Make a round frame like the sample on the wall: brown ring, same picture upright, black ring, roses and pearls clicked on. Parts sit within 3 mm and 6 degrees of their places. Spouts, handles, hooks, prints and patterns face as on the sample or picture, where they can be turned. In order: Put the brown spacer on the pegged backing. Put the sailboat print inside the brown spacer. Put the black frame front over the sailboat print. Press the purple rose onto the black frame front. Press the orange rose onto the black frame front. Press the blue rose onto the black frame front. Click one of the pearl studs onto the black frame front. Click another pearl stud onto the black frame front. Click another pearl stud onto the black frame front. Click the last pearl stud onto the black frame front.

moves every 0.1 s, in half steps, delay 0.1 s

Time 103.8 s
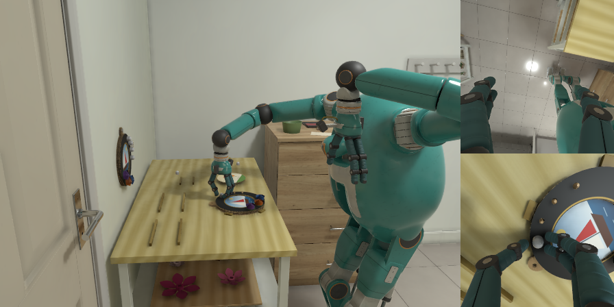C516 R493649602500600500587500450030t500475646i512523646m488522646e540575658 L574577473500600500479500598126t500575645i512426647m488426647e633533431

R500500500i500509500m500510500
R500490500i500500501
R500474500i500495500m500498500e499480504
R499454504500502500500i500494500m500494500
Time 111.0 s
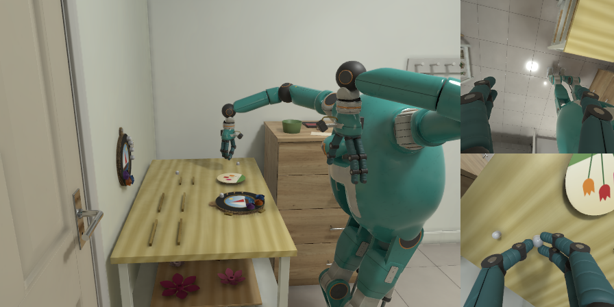C516 R501638695500600501439500421007t500486645i512513647m488508646e573556694 L574577473500600500479500598126t500575645i512426647m488426647e633533431

R497500383500572500500t500509497i500491497m500494498
R496500381500572500500t500510496m500493497
R497500383498572500500i500490496
R498500381498574499500
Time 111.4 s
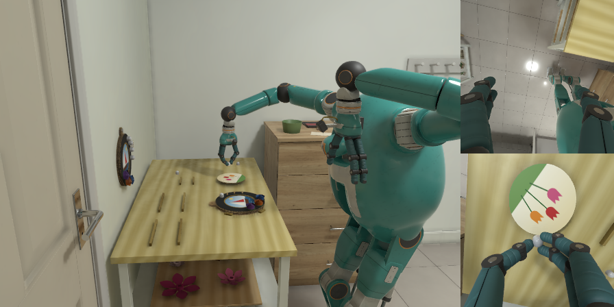C516 R500637670500600500408500462007t500486645i512513647m488507646e569556692 L574577473501600500479500598126t500575645i512426647m488426647e633533431

R496500381500574498500
R497502383500572500500e454514466
R497500383500572500500
R499500383498572500500
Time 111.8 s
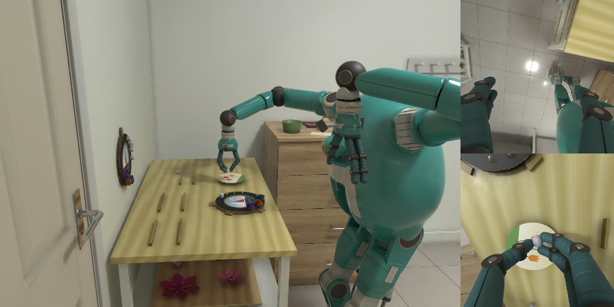C516 R500638644500600500401500514007t500486645i512512647m488507646e561559687 L573577473501600500479500598126t500575645i512426647m488426647e633533431

R495498386498572500500
R496504389500570500500
R496508396500564500500
R498520414500554500500
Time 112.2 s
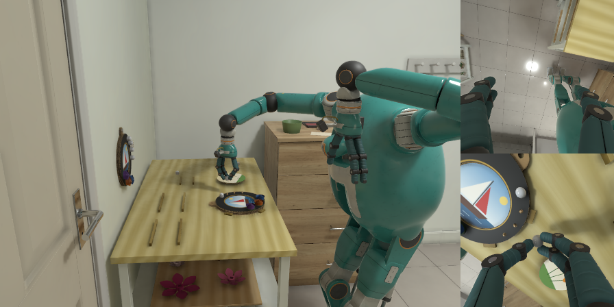C516 R499638620500600500421500561007t500486645i512512647m488507646e550564676 L574577473500600500479500598126t500575645i512426647m488426647e633533431

R499528432500542500500t500508497i500492497m500495498
R498532461500524500500t500507497m500496498
R499528488500510500500i500493497e495508487
R500518500
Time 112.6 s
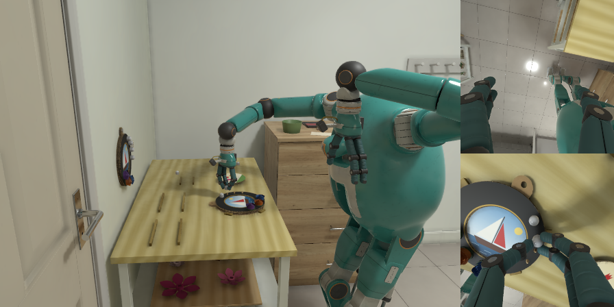C516 R499643607500600500439500579007t500486645i512512647m488508646e544570666 L574577473500600500479500598126t500575645i512426647m488426647e633533431

hold
hold
hold
hold
R503506503
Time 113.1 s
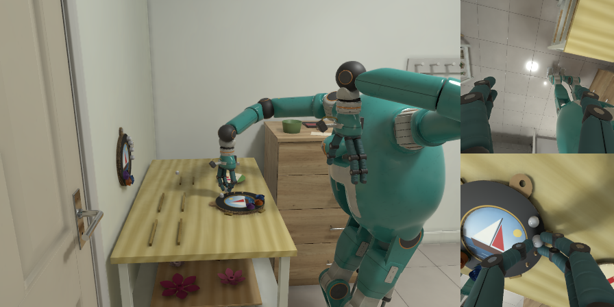C516 R499645607500600500439500580007t500486645i512513647m488508646e544570666 L574577473501600500479500598126t500575645i512426647m488426647e633533431

R506514507
R503516505
R500514502
hold
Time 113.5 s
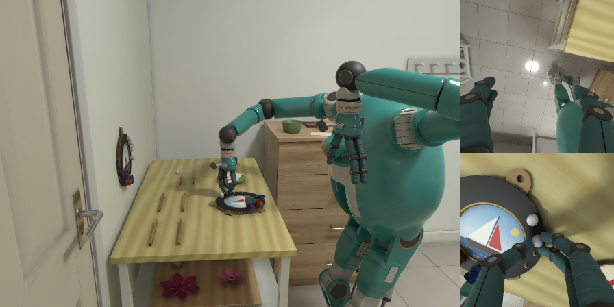C516 R500647609500600500439500580007t500486645i512513647m488508646e544571666 L574577473500600500479500598126t500575645i512426647m488426647e633533431

R500504500
hold
hold
R500504500
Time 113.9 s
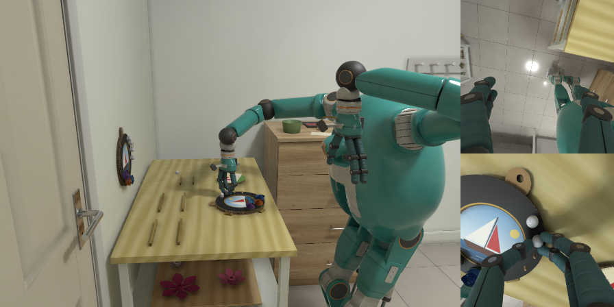C516 R499648608500600500439500580007t500486645i512513647m488508646e544572666 L574577473500600500479500598126t500575645i512426647m488426647e633533431

R500508500
R500514500
R500522500
R500530500t500509497i500491497m500495499
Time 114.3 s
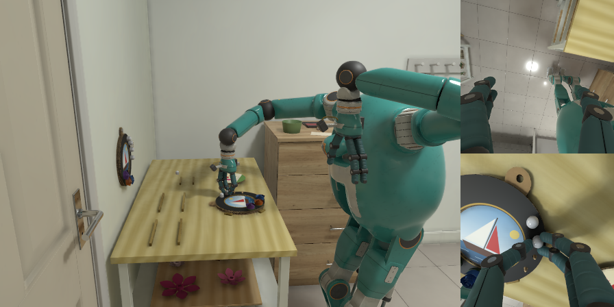C516 R499649608500600500439500580006t500486645i512512646m488507645e544572666 L574577473500600500479500598126t500575645i512426647m488426647e633533431

R500538502t500510497m500494498
R500538502t500510497
hold
hold
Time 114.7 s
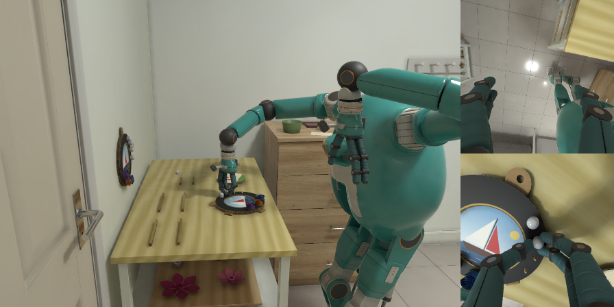C516 R499649608499600499440500580006t500487644i512512645m488507645e544573666 L574577473500600500479500598126t500575645i512426647m488426647e633533431

hold
hold
R501526504
R501514504
R500502502
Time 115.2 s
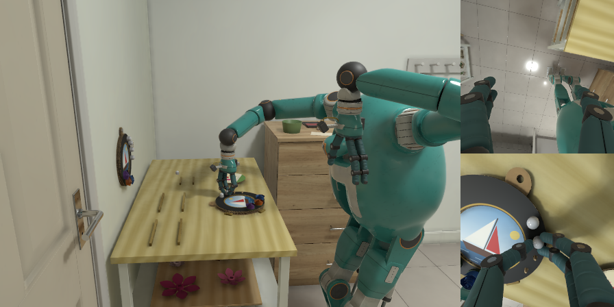C516 R499649608500600499439500580006t500487644i512512645m488507645e544573666 L574577473501600500479500598126t500575645i512426647m488426647e633533431

R502492501
R500492502
Rt500508497i500491497m500494498
Rt500507498i500493498m500496499
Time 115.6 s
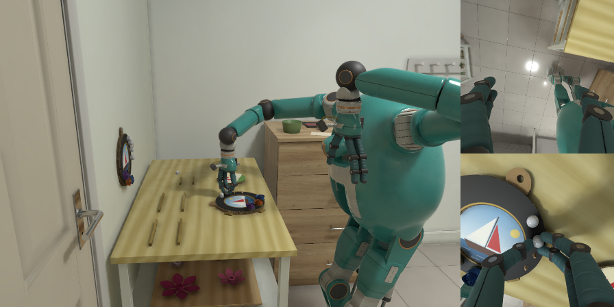C516 R499648608500600500439500580006t500487645i512513647m488507646e544572666 L574577473500600500479500598126t500575645i512426647m488426647e633533431

hold
R502502500t500507497
Ri500492497m500495498
hold
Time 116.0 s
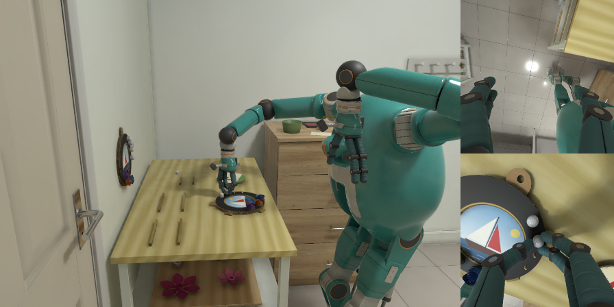C516 R500648608500600500439500580007t500487645i512513647m488508646e544572666 L574577473500600500479500598126t500575645i512426647m488426647e633533431

R500500500
R500496500
hold
hold
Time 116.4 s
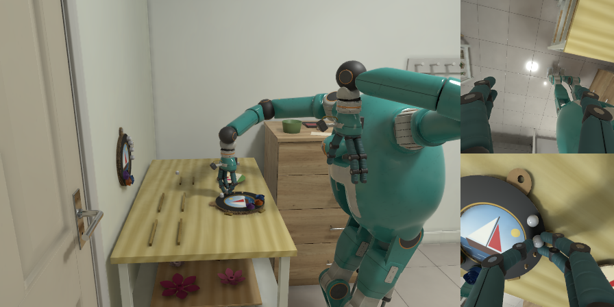C516 R499647608500600500439500580007t500487645i512513647m488508646e544572666 L574577473500600500479500598126t500575645i512426647m488426647e633533431

hold
hold
hold
R500504500
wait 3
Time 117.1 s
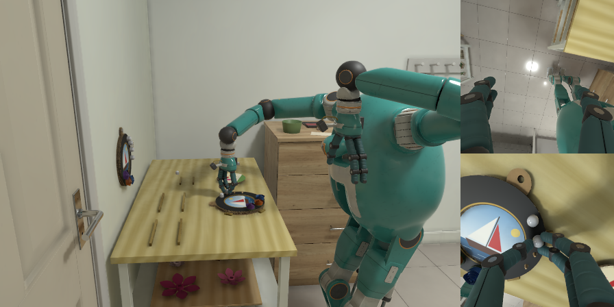C516 R499647608500600500439500580007t500487645i512513647m488508646e544572666 L574577473500600500479500598126t500575645i512426647m488426647e633533431

R502508500t500503499i500496499m500498499
R502514500t500499500i500499500m500499500
R500512500t500499500i500502500m500502500
Rt500498500i500503500m500503500
R500506502t500497500i500504500m500505500
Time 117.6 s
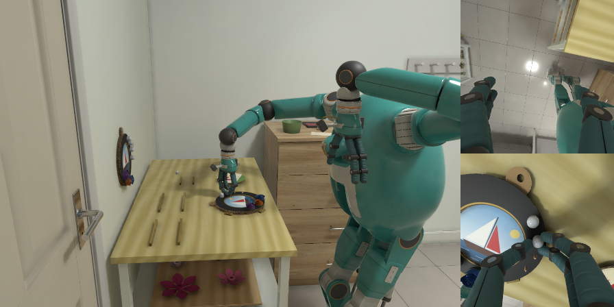C516 R500649608500600500439500580009t500485645i512514647m488508646e544572666 L574577473500600500479500598126t500575645i512426647m488426647e633533431

R500504502t500493500i500507500m500512500
R500498502i500508500m500513501
R500490500t500493500m500508500
R498484500t500498500m500503500
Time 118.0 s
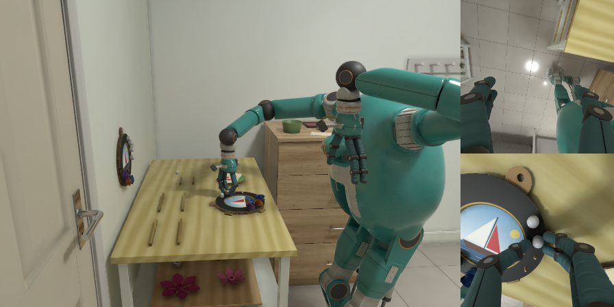C516 R500649608500600500439500580022t500479645i512519646m488518646e544572666 L574577473500600500479500598126t500575645i512426647m488426647e633533431

R500484500t500501500i500499500
Rm500499500
R500496500
hold
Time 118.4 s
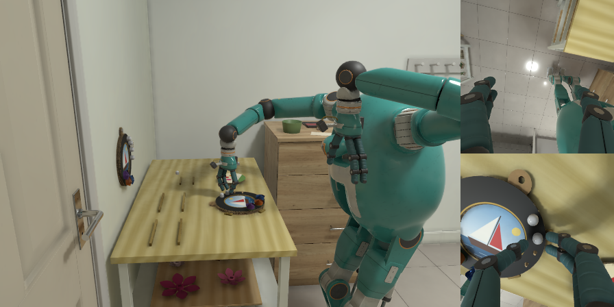C516 R500646608500600500439500580025t500478645i512521647m488521646e544571667 L574577473500600500479500598126t500575645i512426647m488426647e633533431

hold
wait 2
Rt500504500i500495500m500496500
hold
Rt500504500i500495500m500496500
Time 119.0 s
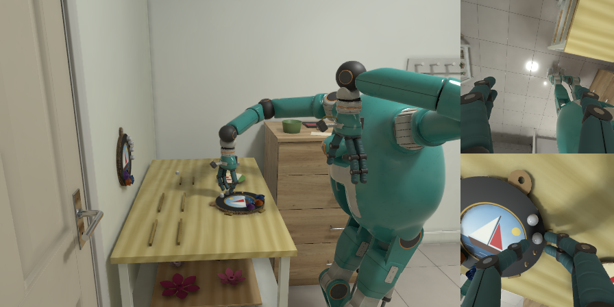C516 R500646609500600500439500580020t500481645i512518647m488518646e544571667 L574577473500600500479500598126t500575645i512426647m488426647e633533431

Rt500504500i500495500m500496500
Rt500504500i500495500m500496500
Rt500504500i500495500m500496500
Rt500504500i500495500m500496500
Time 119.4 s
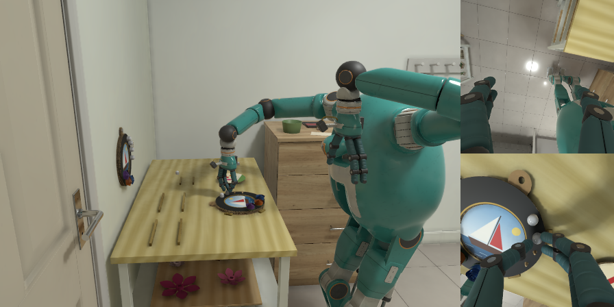C516 R500646608500600500439500580010t500485645i512512647m488513646e544571667 L574577473500600500479500598126t500575645i512426647m488426647e633533431

Rt500504500i500495500m500496500
Rt500504500i500495500m500496500
Rt500504500i500500499m500496500
Rt500499500i500500499m500496500
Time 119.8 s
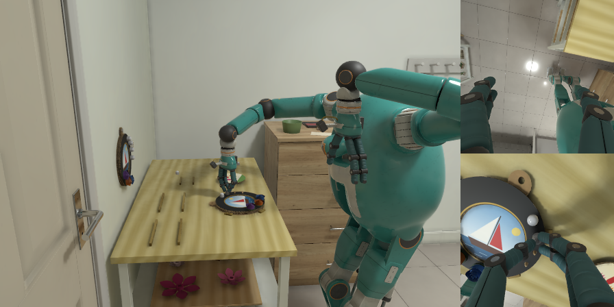C516 R500646608500600500439500580002t500489645i512509647m488509646e544571667 L574577473500600500479500598126t500575645i512426647m488426647e633533431

Rt500501500i500497499m500501500
Rt500504498i500493498m500498499
Rt500509496i500491497m500496497
Rt500511495i500489496m500493497
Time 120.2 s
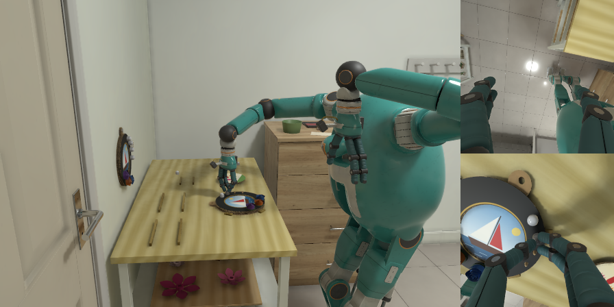C516 R500646608500600500439500580000t500490645i512509647m488507646e544571667 L574577473500600500479500598126t500575645i512426647m488426647e633533431

hold
R502502500t500507497i500491496m500497499
R502506500t500504498i500492496m500498499
R500508500t500505498i500491496
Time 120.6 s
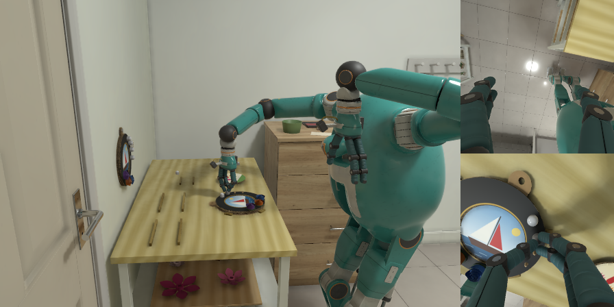C516 R500646608500600500439500580000t500493644i512509648m488505645e544571667 L574577473500600500479500598126t500575645i512426647m488426647e633533431

R500510500t500506497i500490496m500497499
R500514500t500507497
R500524500t500508497i500489496m500497499
R500530500
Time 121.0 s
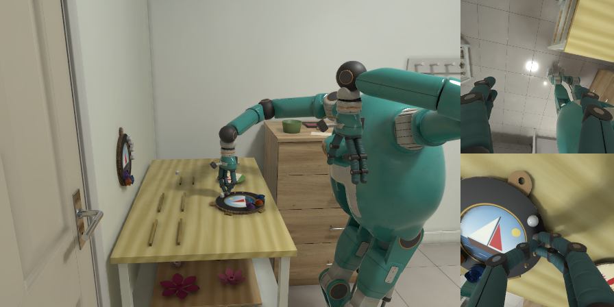C516 R500646608500600500439500580000t500493644i512510647m488504645e544571666 L574577473500600500479500598126t500575645i512426647m488426647e633533431

R500536502t500506498i500490496m500498499
R501538504t500502500i500493498m500501501
R501538504
hold
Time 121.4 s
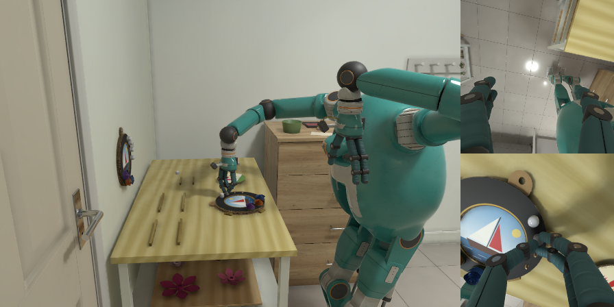C516 R500647608499600500439499580000t500493643i512510647m488504644e544572666 L574577473500600500479500598126t500575645i512426647m488426647e633533431

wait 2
R501526504
R501516504
R501506504
R501498504e500490502
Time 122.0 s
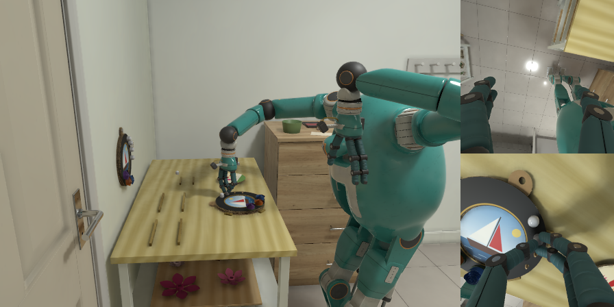C516 R500647608499600500439500579000t500493644i512510647m488504645e544572666 L574577473501600500479500598126t500575645i512426647m488426647e633533431

Rt500503499i500491497
R500500502t500503499i500492497
Rt500505498m500499499
Ri500490496m500498499
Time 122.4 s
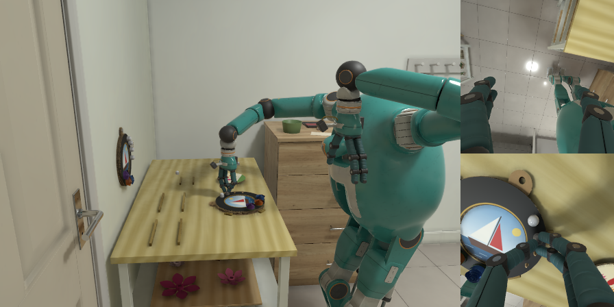C516 R500646608500600500439500580000t500492644i512510648m488504645e544571667 L574577473500600500479500598126t500575645i512426647m488426647e633533431

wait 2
Rt500503499i500495498m500499500
Rt500501500i500501500m500501500
Rt500498500i500502500m500502500
Rt500497500i500503500m500503500
Rt500496500i500504500m500504500
Rt500491500i500509499m500510500
Ri500507499m500511501
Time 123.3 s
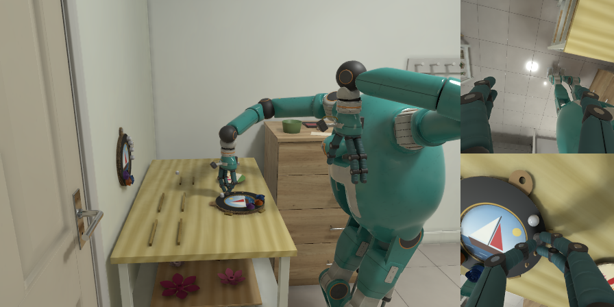C516 R500646608500600500439500580003t500490645i512512648m488507645e544571666 L574577473500600500479500598126t500575645i512426647m488426647e633533431

Rt500494500
Rt500497501i500501500
hold
R500504500
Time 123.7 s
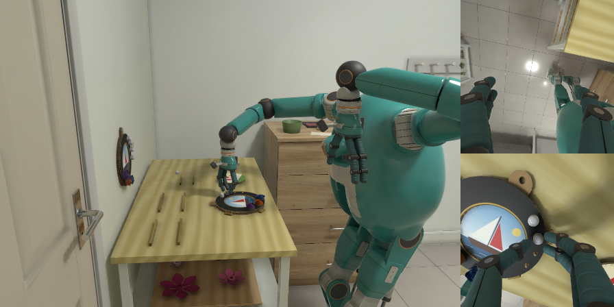C516 R500646608500600500439500580019t500481645i512519647m488517646e544571666 L574577473500600500479500598126t500575645i512426647m488426647e633533431

R500510500
R500514500
R500516500
R500512500
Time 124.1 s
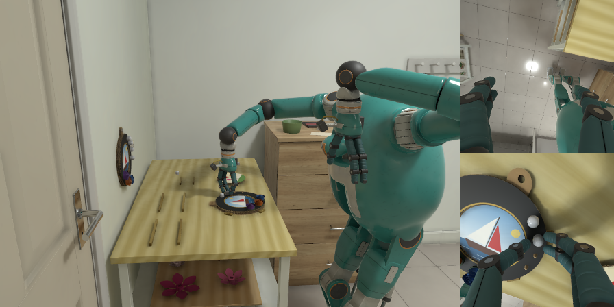C516 R500648608500600500439500580020t500481646i512518647m488517646e544572666 L574577473500600500479500598126t500575645i512426647m488426647e633533431

hold
hold
Ri500499499m500496500
hold
hold
